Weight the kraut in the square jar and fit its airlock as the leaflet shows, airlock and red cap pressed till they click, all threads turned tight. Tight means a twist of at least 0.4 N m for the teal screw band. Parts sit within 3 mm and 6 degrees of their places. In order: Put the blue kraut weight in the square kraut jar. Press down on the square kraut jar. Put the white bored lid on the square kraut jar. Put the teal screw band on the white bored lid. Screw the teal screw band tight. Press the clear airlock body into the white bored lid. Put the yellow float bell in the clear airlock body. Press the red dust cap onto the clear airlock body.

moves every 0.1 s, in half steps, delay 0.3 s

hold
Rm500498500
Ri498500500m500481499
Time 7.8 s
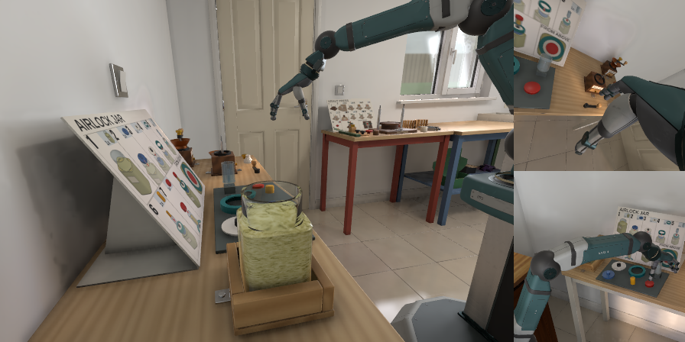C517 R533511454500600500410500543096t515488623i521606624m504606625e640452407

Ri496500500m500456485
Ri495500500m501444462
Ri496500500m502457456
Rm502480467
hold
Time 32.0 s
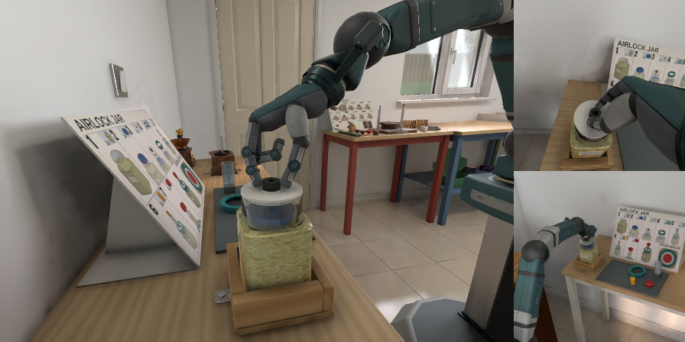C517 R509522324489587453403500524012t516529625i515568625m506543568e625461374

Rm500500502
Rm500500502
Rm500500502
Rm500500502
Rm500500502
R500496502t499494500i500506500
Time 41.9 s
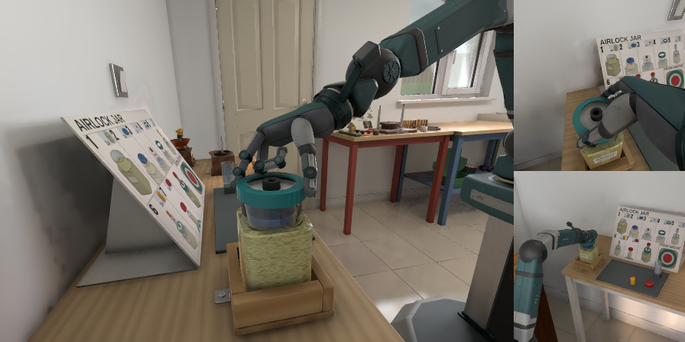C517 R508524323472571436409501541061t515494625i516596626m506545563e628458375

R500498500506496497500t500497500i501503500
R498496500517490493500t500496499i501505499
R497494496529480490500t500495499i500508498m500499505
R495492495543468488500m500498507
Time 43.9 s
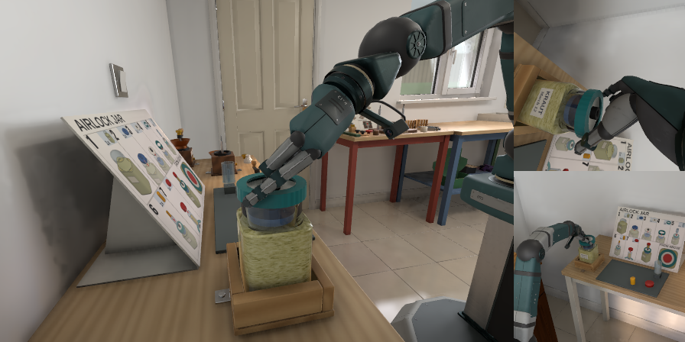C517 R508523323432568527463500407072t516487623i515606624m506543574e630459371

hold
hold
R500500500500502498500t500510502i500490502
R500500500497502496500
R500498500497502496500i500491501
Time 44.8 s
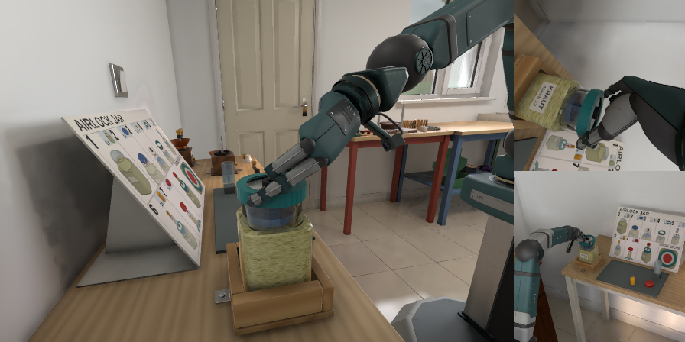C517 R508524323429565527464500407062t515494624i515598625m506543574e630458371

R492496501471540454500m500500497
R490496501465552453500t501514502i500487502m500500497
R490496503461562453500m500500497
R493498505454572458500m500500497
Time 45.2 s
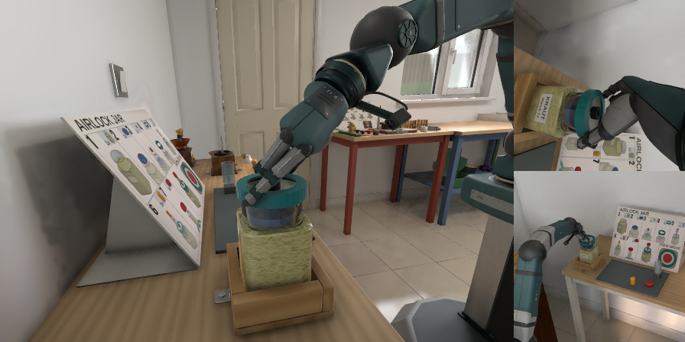C517 R508524323458587527444499417060t515495624i515596626m506544571e623463369

R493500507451578467500t502514502i500488501m500500497
R495500509448578475500
R497500508445578484500m500500497
R499500508442574492500
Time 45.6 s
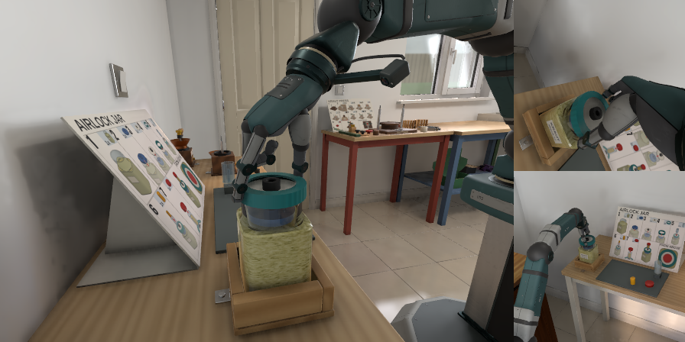C517 R508524323494599510413499450060t514495624i515596626m506544568e617469368

R501502508439568501500m500500497
R503502508440558507500
R505502507445548512500
R505504505454536515500t505515502m500501499
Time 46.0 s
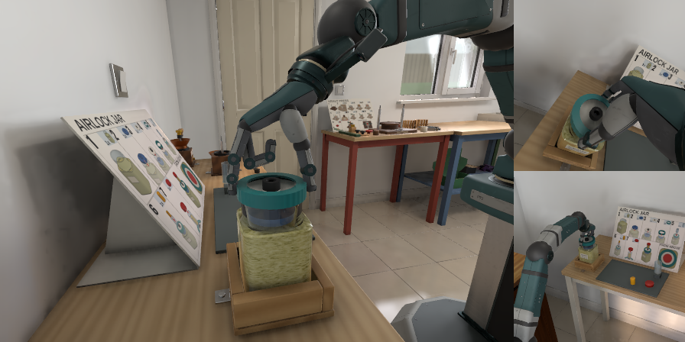C517 R508524323498595468400500505061t514494624i514596625m506544565e619466371

R503502504464524513500
R501500504479514509500
R500500502
hold
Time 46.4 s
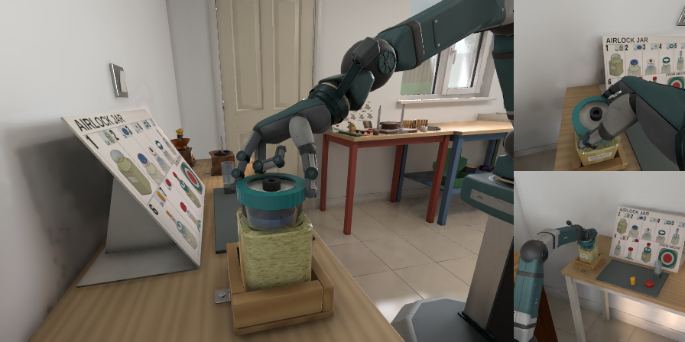C517 R508524323474574437408500539060t514495624i514596625m506544563e628459374

R498498500500500500500
hold
Rt502511501i500491501
R500498500502500500500t501504501i500497501
R500498500504498497500t500499500i500501500
R498498500504498497500t500497500i500504500
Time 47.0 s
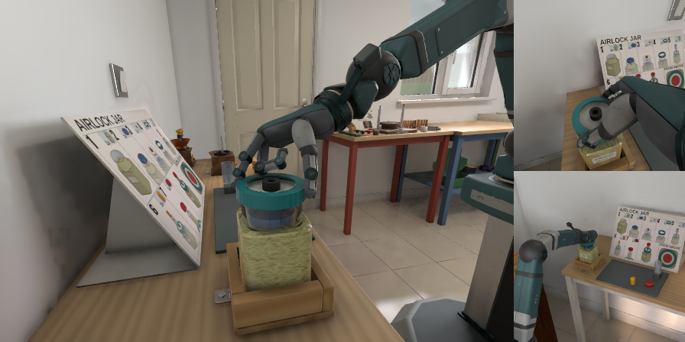C517 R508524323471571436409500541061t515494624i515596625m506545563e628458375

R500498500506496497500t500496500i500505500
R500496498517490493500t500495499i500509498m500499505
R497494496531480489500i500506498m500498507
R495492495543468488500t500499500m500499509
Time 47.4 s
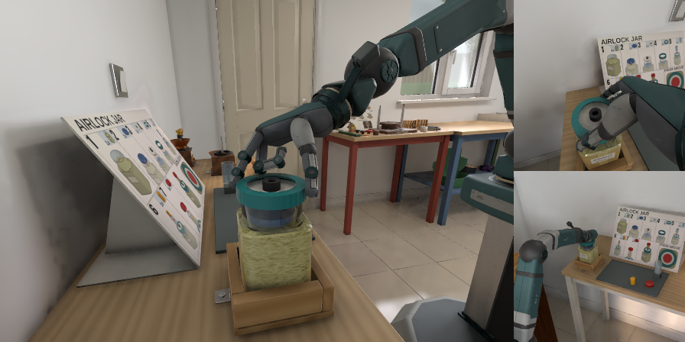C517 R507524324473573437408500540066t515491624i515599625m506545563e628459375

R497488492551456489500
R497492492555446492500m500501504
R497496490556436498500
R501498490558428508500m500500502
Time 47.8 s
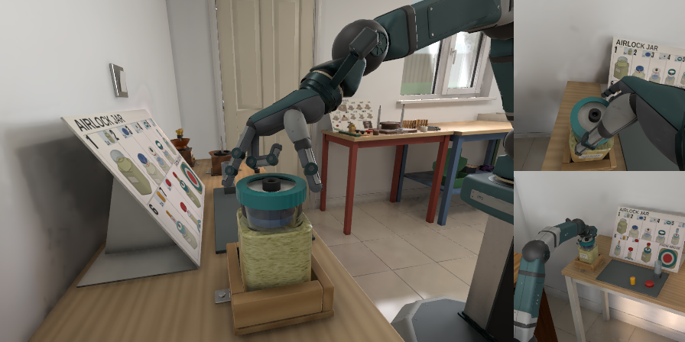C517 R507522324493591459401500516072t515487623i515606623m506543572e623463373

R503500490557422514500
R505500491554420523500
R505502493549422531500
R509500495546428540500
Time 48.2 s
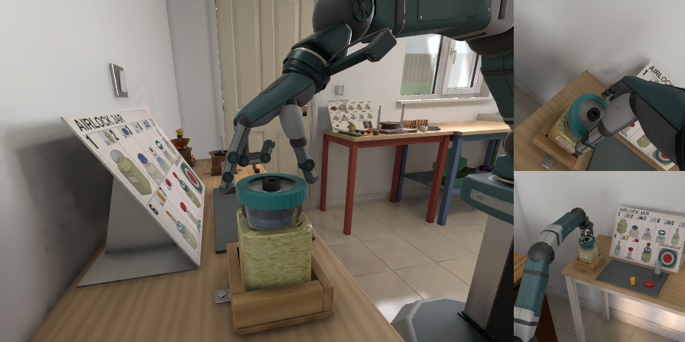C517 R508522323501600496404499470072t515488623i515606623m506543574e617469369

R510504497541434547500
R508510499535444549500
R508512499531456550500
R508510499523468545500
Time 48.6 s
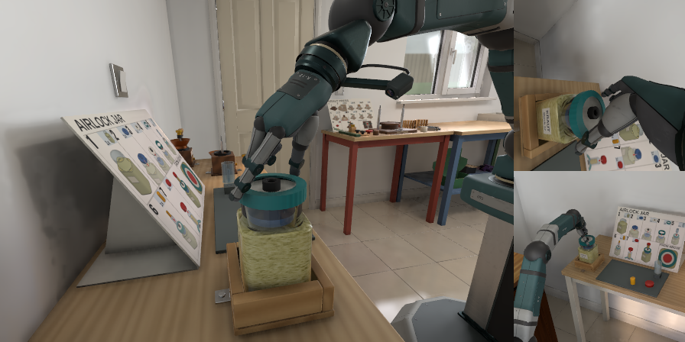C517 R508522323469592525436499423072t515488623i515606623m506543574e620467368

R506506501515478536500
R502504502509488521500
hold
hold
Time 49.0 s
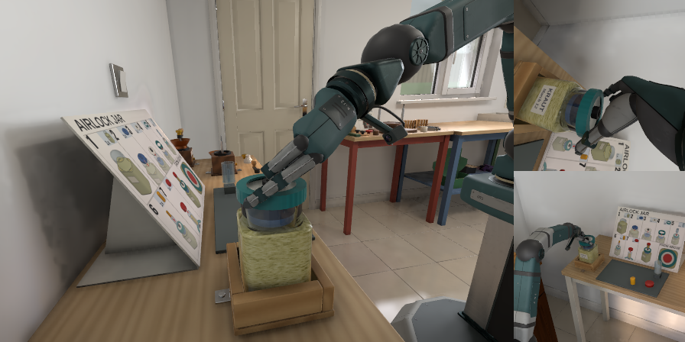C517 R508524323429565527464500407072t515488623i515606623m506543574e629459371

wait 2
R500500500500502498500t500507501i500489502
R500498500497502496500
R500498500497502496500i500490501
R500500500497504492500t500503502i500497501
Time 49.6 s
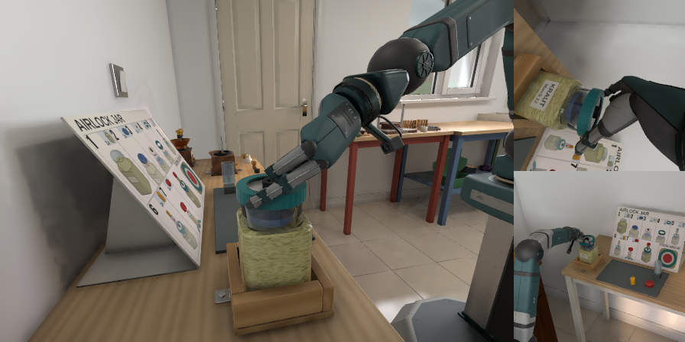C517 R508524323427563527466500406072t515488623i515606623m506543574e630458371

R498498500493510483500t501508503i500493502m500500498
R496498501487518469500t502512504i501488503m500500497
R492498501478530459500t502512503i501485502
R490498501471542454500t501511503m500500497
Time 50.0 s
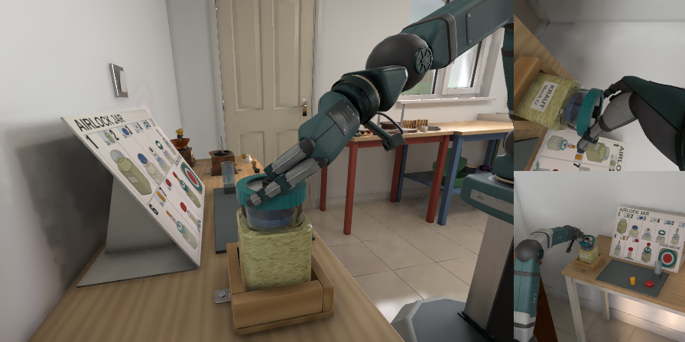C517 R508524323431568527463500407065t514491623i515599625m506543574e629459370

R490498501465552453500m500500497
R490498503461562453500m500500497
R493498507456570460500t501512503m500500497
R493500509451576467500
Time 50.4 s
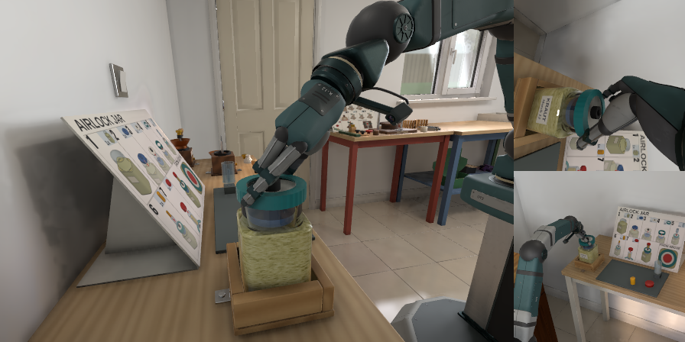C517 R508524323458587527444499417062t515493625i515597626m506543571e623464369

R495502509446580476500i500488502m500500497
R497502510443580484500
R501502510442574492500t503512503m500500497
R503504510441568498500
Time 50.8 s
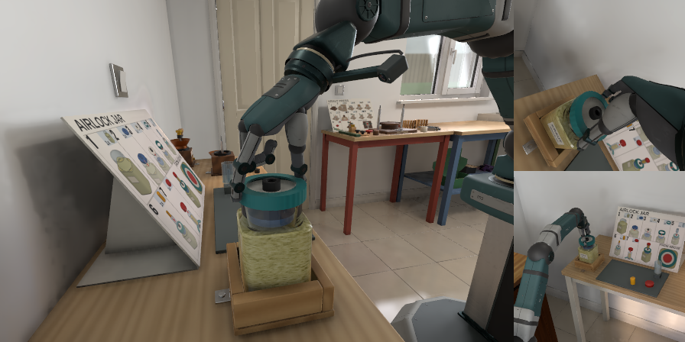C517 R507524323499600501407500464062t514493624i516596626m506543567e616470369

R503504508442558506500
R503504506445548512500m500501498
R503504506454536515500
R503504504464524513500
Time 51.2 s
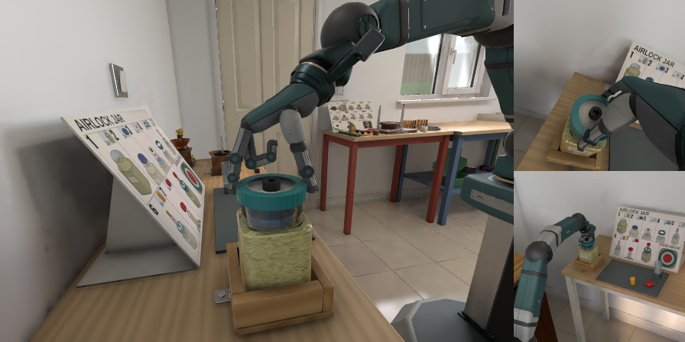C517 R508524323496593463401500512062t514493624i515596626m506543565e622464372

R502502502479512509500
hold
hold
R498500500502498500500t501508502i500491501
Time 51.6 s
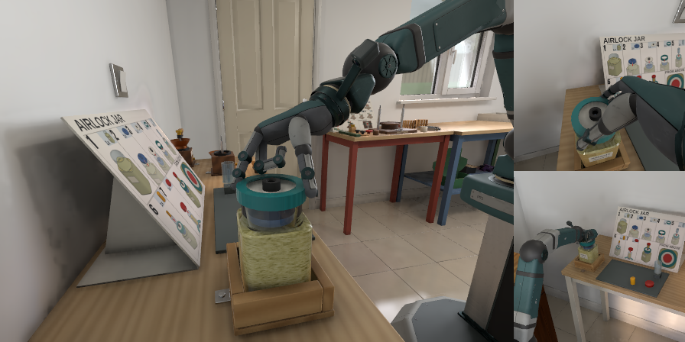C517 R508524324474573437408501540062t515493625i515596626m506544563e628459375

R498500500504498499500t500503501i500497501
R498500500506496499500t500499500i500501500
R498498498508496499500t500497499i500503500
R496496499518490495500i500504499
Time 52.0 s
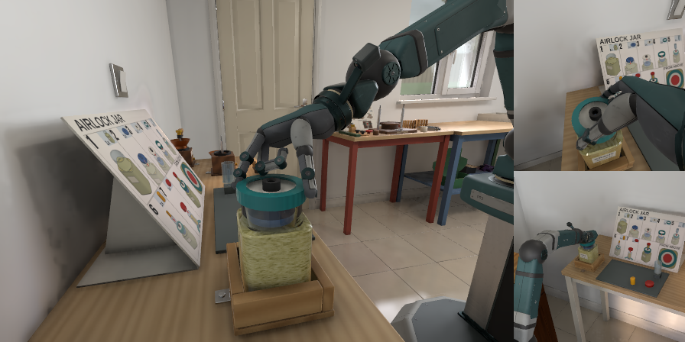C517 R508524324472571436409501541062t515493625i515596626m506544563e628458375

R495494497529480490500
R495492495543468488500i501503499m500500501
R495488495551456489500t500498500i501505499m500499505
R497492492556446494500
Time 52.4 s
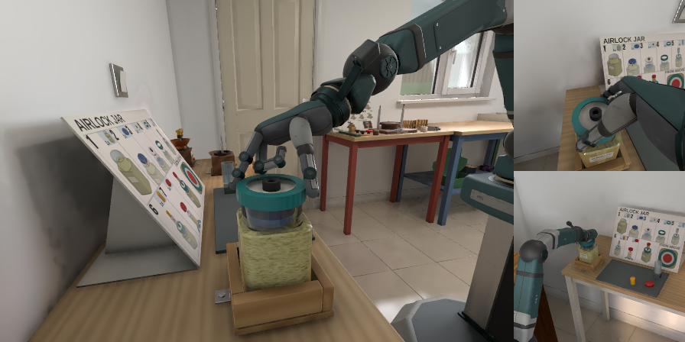C517 R508524323477577440407500536067t516491624i514600625m506544563e627459374

R499496492557436500500m500499506
R501498490557428506500i500502499m500500505
R501498490557422514500t500499500m500500505
R503500492554420525500i500501500m500500504
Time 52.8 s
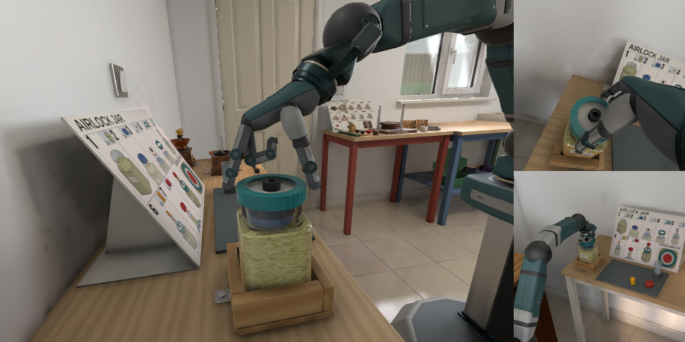C517 R507523323499596474400499499070t515489623i515604624m506543567e619467370

R507502493551422531500i500501500m500500503
R509500495546428540500
R510504497541434547500
R510508499535446549500
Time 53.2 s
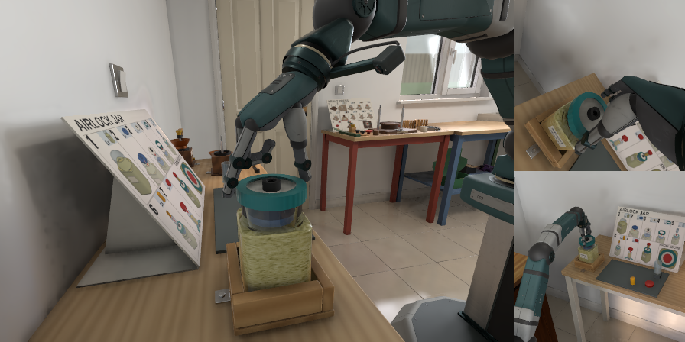C517 R507523323493599510414499449071t516488623i515605624m506543572e617470368

R508512499531456550500
R506510499525468545500
R506508501517478536500
R504504501509488521500
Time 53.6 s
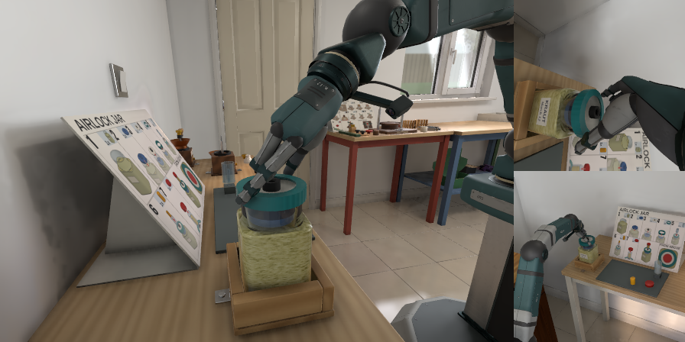C517 R508523323447580528452499412072t516488623i515605624m506543574e627461370

hold
hold
R498500500498502498500t500509501i500496501
R498500500497502496500
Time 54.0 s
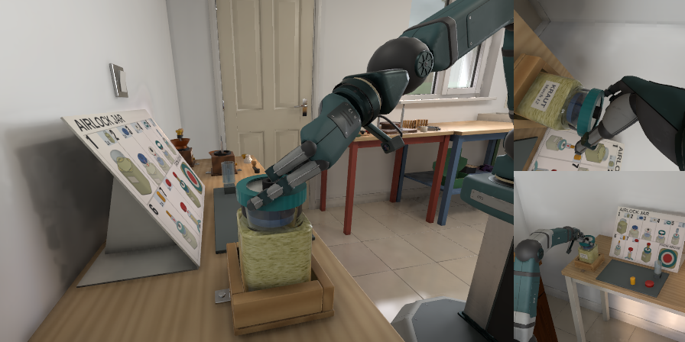C517 R508524323427563527466500406072t516488623i515605624m506543574e630458371

R500500500499502494500t500508501i500496501
R500500500497504492500t500501501i500493501
R498498500491510483500t500504501i500495501
R496496501487518469500t501510502i500492502m500500499
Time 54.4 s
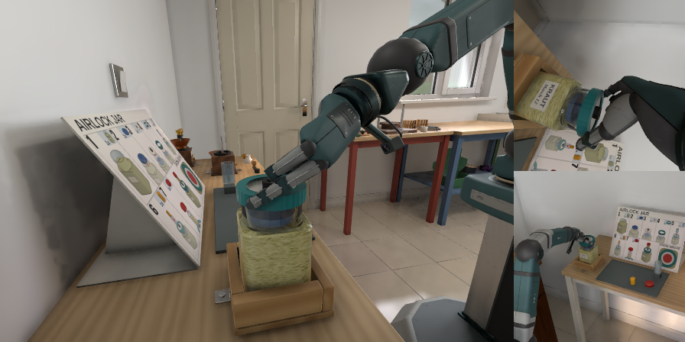C517 R508524323428564527465500406063t515494624i515602625m506543574e629459371

R492496501480530458500t501516501i500490502m500500497
R490496501471540454500t501516501i500488502
R490496501465552453500m500500497
R490496503459564453500t501514502m500500497
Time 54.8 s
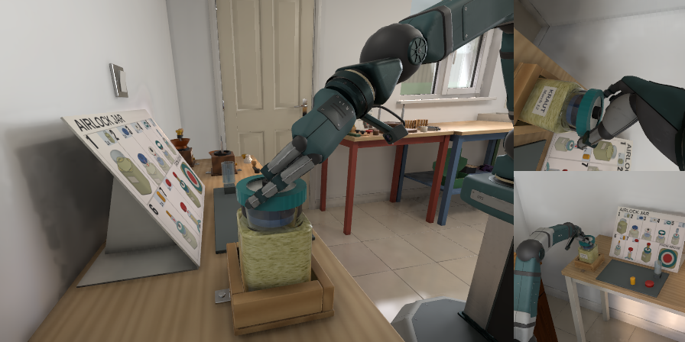C517 R508524323439574528458500409061t515495624i515599625m506543574e627460370

R491498505454572458500t502514502m500500497
R493498507451576467500m500500497
R495500507446580476500
R497500508443580484500m500500497
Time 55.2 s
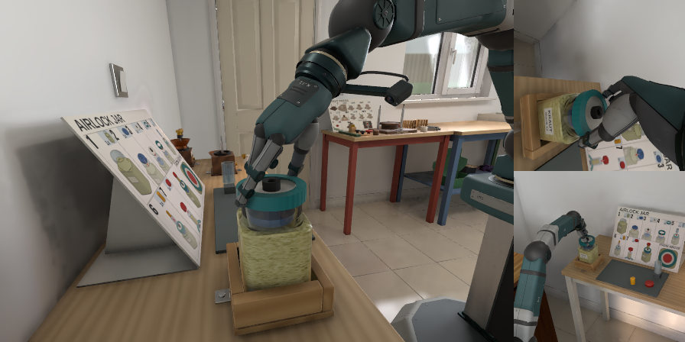C517 R508524323480596520426499432060t514496624i515597626m506543570e619468368

R499500508442574492500
R501502508441568500500
R503502508440558507500t505515502m500501498
R503502508445548512500
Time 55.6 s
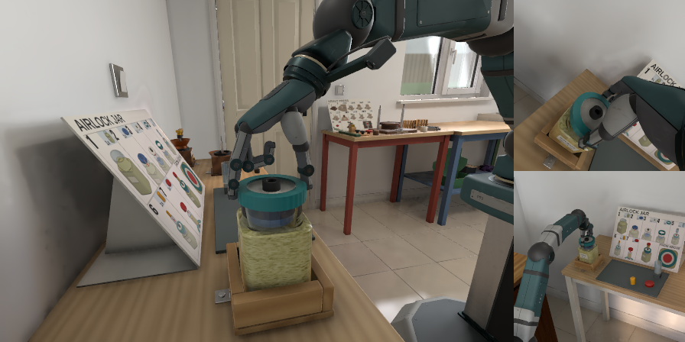C517 R508524323502599484401500486060t513495624i515597626m506543567e618468370

R503502506454536515500
R503502504462524514500m500501498
R500500502477514509500
hold
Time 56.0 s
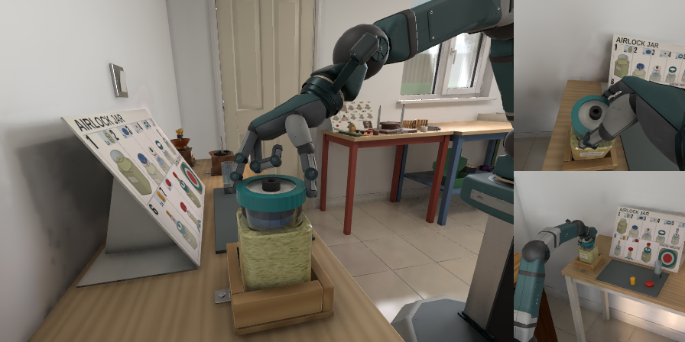C517 R508524323484583447405500530061t513495624i515597626m506544564e625461374

hold
R500500500500500500500
hold
hold
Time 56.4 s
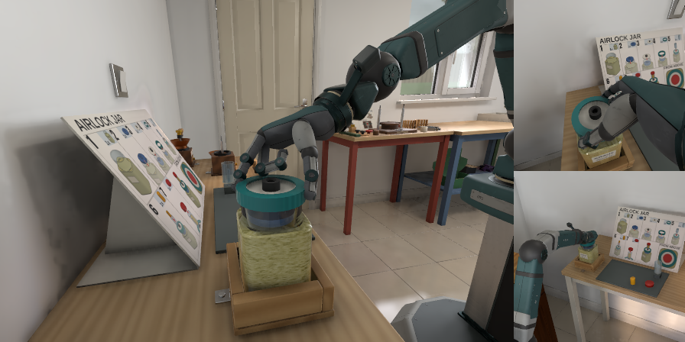C517 R508525324472571436409501541061t513495624i514597626m506545562e628458375

hold
R498498498502498500500t504513502i499492502
R496496499504498499500t502505501i500497501
R496496499504498499500t500499500i500501500
R498498498506496499500t500497500i501502500
R498496498518488495500t500496500i500504499
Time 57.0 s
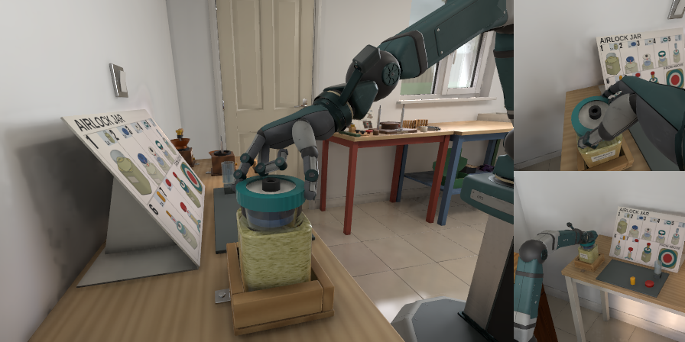C517 R508524324473572436409501540062t514495624i514599626m506545562e628459375

R495492497531480489500t502494499i501506498m500499504
R495490495543468488500m500498507
R497490494551456489500m500499508
R497492492556446494500t501500500i500502500m500499507
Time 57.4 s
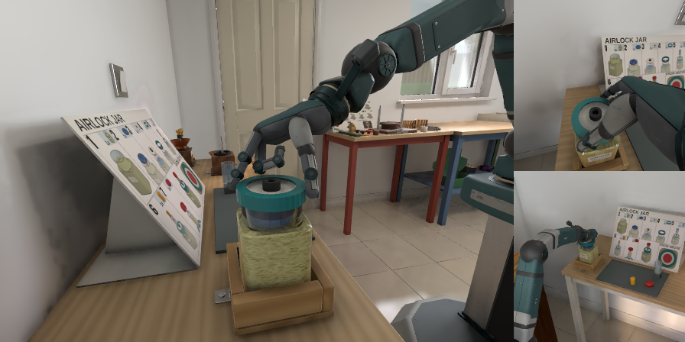C517 R507524323479579442406500535068t514491624i515601625m506545562e627459374

R497496490557436500500m500500505
R501498490557428506500
R503500490557422514500m500501502
R505500491554420524500
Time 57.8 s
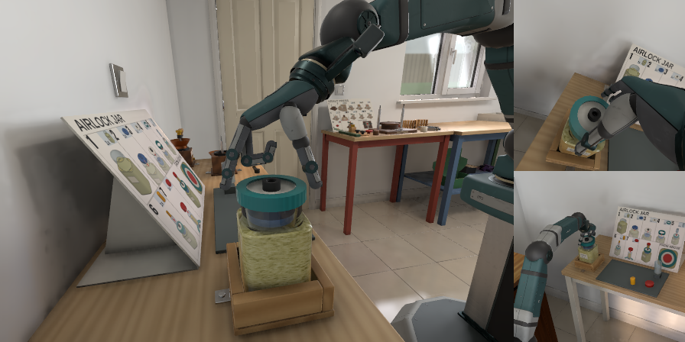C517 R507523323501598479400499492072t515487623i515606624m506543572e618467370

R505500493551422531500m500500501
R507500495546428540500
R510506497541436545500
R510508499535446549500
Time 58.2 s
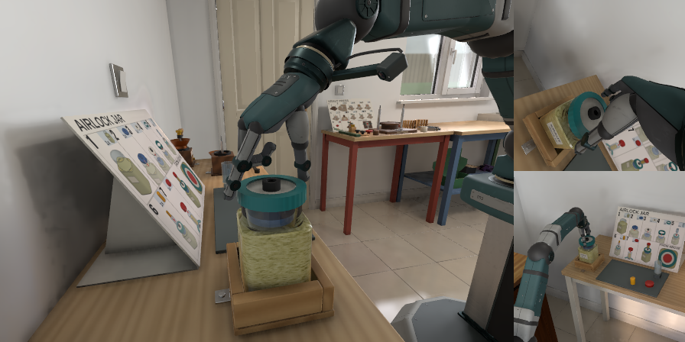C517 R507523323489598514418499443072t516488623i515605624m506544574e617470368

R508510499531454550500
R508510499525466545500
R506508501515478536500
R502504502507490521500
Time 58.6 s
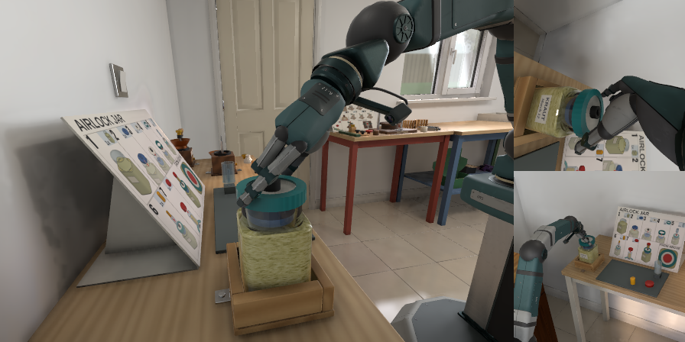C517 R507524323447580528452499412072t516488623i515605624m506543574e625462369

R500502502503496508500
hold
R500500500
hold
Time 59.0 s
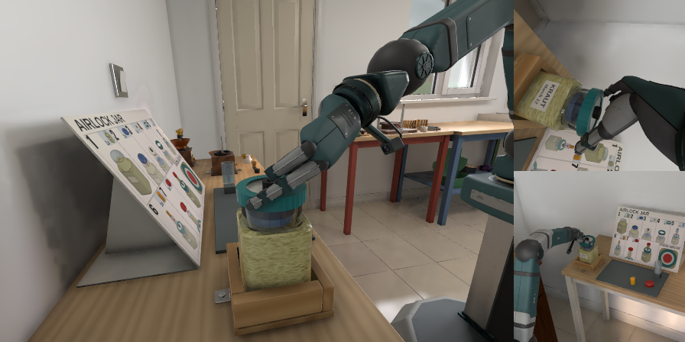C517 R508524323427562527466500406072t516488623i515605624m506543574e630458371

Rt500510502i500490502
R500500500500502498500
R500500500497502496500i500491501
R500500500497502494500t500501500i500498500
R498500500497504492500t500506501i500494501m500500499
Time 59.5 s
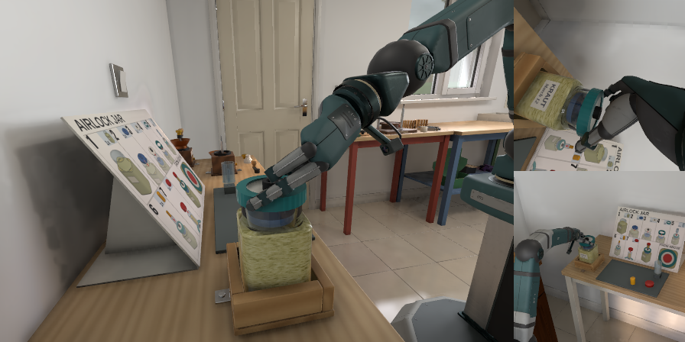C517 R508524323427563527465500406062t516494624i515599625m506543574e629459371

R498498500493510483500t500511502i500490502m500500497
R496496501487518469500t501514502i500487502
R492496501478530459500m500500497
R492496501471542454500t502514502i501487502m500500497
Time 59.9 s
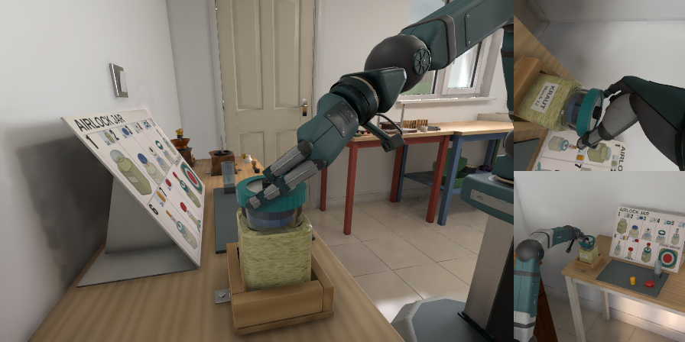C517 R508524323431567527463500407061t515494624i515598625m506543574e629459370

R490496503465552453500m500500497
R490496503461562453500i500487502m500500497
R493498505456570460500
R495500507451578467500m500500497
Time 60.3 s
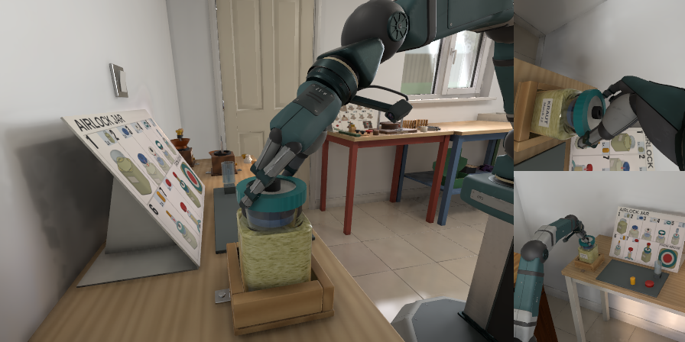C517 R507524323464589526440499420060t514495624i515596626m506544570e623464369

R495500507446580476500
R497500508443578484500
R499502508442574492500t504514502i501488501m500500497
R501502508441568500500
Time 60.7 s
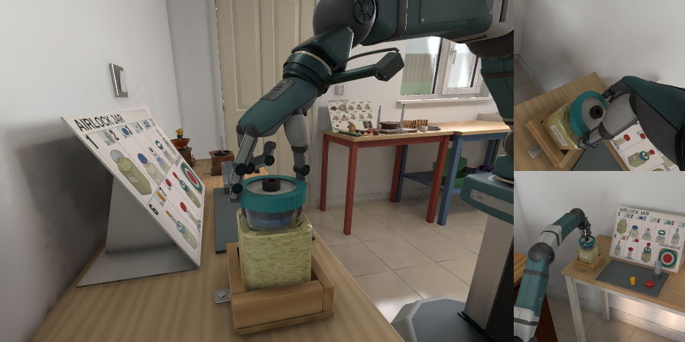C517 R507525323500600501407500464060t514495624i514596626m506544567e616470368

R503502508442558506500
R505504505445548512500t506515502m500501499
R505502503452536515500
R503502504462524514500
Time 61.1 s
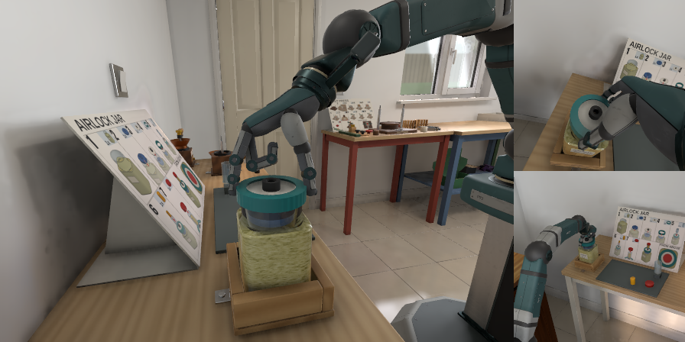C517 R507525324493591459401500517061t513494624i514595625m507544564e621464372

R500500502479512509500
R500500500493504505500
hold
R498498498
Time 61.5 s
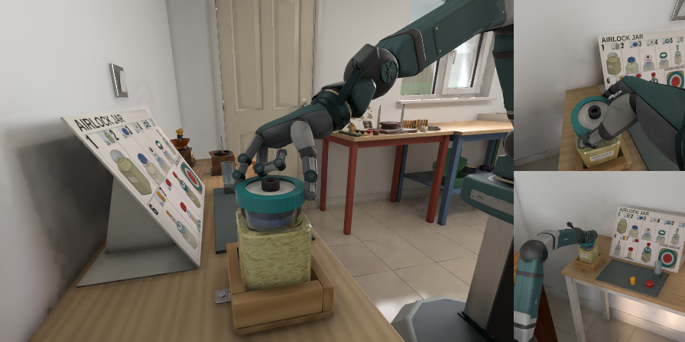C517 R508525324473572436409501540061t514495624i514596625m506545563e628459375

R500500500500500500500
hold
hold
hold
R498498498502498500500t503512502i500489502
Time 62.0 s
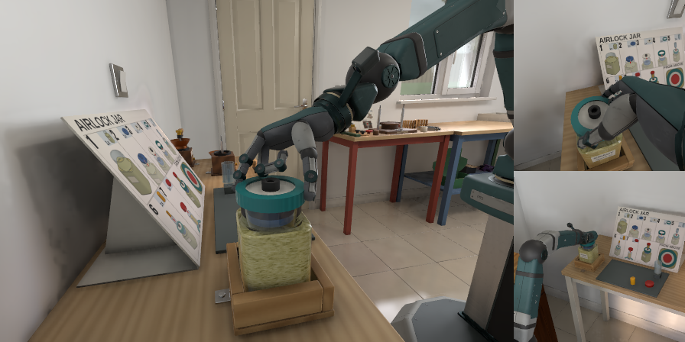C517 R508525324472571436409501541061t514495624i514597625m506545563e628458375

R495496497504498499500t501505501i500496501
R495496497504496499500t500499500i500501500
R497496496506496499500t500497500i500503500
R499494496518488495500t501496500i501505500
R497494496531478489500t502495499i501508498m500499504
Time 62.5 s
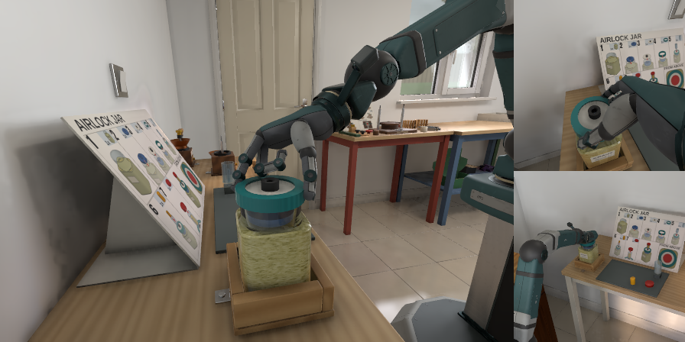C517 R507525324473572437409501540062t514494624i514597625m506545563e628459375

R495492497543468488500m500499507
R495488495551456489500t501498499m500499509
R497490492556444494500
R499496490557436500500m500500504
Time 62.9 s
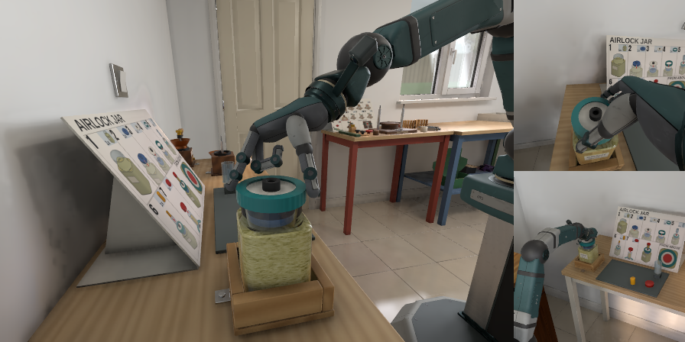C517 R507524323484584447404500529069t515489623i515602625m506544565e626460374

R501500490557428506500m500500502
R503500490557422514500m500500502
R505500491552422525500
R505500493549422531500
